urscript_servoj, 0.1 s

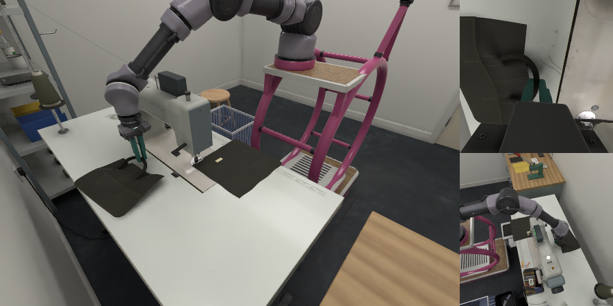R joints 3 74 -18 61 8 56 52, 947 -241 803, 2 0 -100, -100 1 -2, 10. Camera 1191 431 1287, -58 -56 -59, -69 72 -1
servoj([0.0517, 1.2874, -0.3061, 1.0573, 0.1435, 0.9732, 0.9108])
rq_move(223)

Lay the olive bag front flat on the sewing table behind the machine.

servoj([0.0520, 1.2872, -0.3061, 1.0569, 0.1428, 0.9747, 0.9101])
rq_move(255)
